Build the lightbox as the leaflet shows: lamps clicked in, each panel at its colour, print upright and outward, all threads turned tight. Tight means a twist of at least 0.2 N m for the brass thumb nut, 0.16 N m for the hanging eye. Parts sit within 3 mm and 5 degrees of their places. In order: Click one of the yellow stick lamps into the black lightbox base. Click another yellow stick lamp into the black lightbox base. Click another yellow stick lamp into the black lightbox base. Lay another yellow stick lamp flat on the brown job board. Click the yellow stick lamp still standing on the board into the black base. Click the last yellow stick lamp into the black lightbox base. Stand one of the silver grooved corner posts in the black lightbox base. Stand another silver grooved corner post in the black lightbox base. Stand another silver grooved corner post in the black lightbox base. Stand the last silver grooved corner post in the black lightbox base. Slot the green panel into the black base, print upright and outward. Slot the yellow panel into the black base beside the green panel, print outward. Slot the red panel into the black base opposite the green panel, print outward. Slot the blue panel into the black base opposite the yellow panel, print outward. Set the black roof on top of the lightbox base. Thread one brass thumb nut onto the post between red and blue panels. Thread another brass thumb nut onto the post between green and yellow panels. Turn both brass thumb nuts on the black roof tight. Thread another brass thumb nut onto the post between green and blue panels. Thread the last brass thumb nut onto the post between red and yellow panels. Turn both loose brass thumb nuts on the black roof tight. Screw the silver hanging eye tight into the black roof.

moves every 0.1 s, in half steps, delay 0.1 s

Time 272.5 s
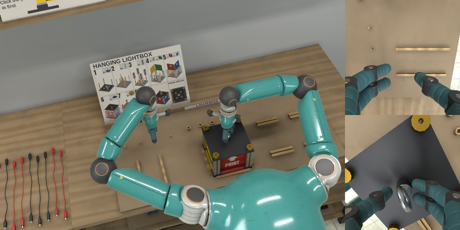C551 R530842499500600500506500600029t500477646i512522647m488522646e601798517 L455835498500600501518501402035t500526646i512475647m488475646e418803438

R502502501500384500500e496510502
R502502501500384500500e503496499
R502500501502384501500
R502502501500386500500
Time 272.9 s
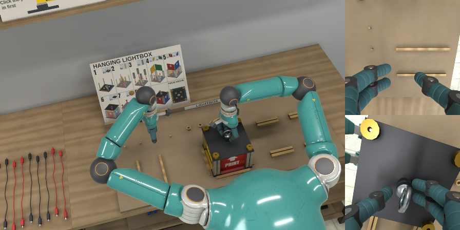C551 R530843499500600500428500570029t500477646i512522647m488522646e601800518 L455835498500600501518501402035t500526646i512475647m488475646e418803438

R501502503500394500500e495520504
R501504503500408500500
R500502500500444500500
hold
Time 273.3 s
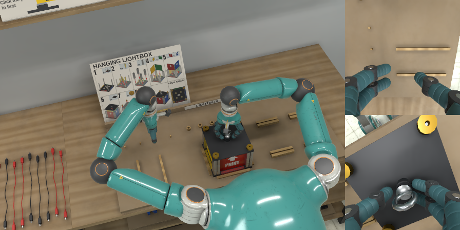C551 R531843499500600500400500505029t500477646i512522647m488522646e600804519 L455835498500600501518501402035t500526646i512475647m488475646e418803438

hold
R500500500500500500500
hold
Rt500505500i500496500m500496500
R499500502501502498500t500506500i500495500m500495500
R499500502503506499500t500506500i500495500
